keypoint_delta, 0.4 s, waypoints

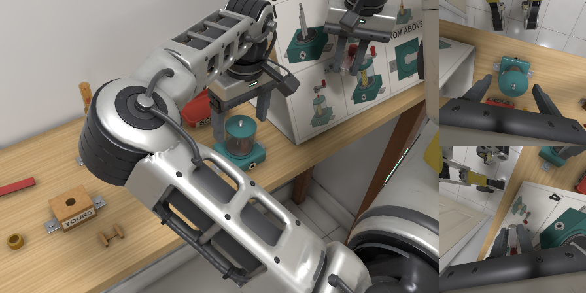R 243 465 650, -1 100 -1, -96 -1 28, 23. L 43 519 547, 0 100 0, -81 0 -58, 86. Base. Camera 606, 1 73 69, 100 -1 0

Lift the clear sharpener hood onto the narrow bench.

R510500505480499508523500495 L499513498500501502501500500 B500500500
